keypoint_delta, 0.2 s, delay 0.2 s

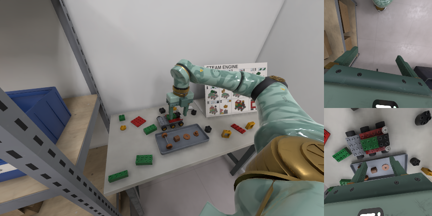R 79 339 409, 0 100 0, 94 0 33, 64. L -402 277 -334, 1 100 0, 20 0 -98, 110. Base. Head -42 36. Camera 430, 0 59 81, 100 0 0

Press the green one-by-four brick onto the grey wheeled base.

R422506416486500495512500504 L500500500 B500500500 E500500
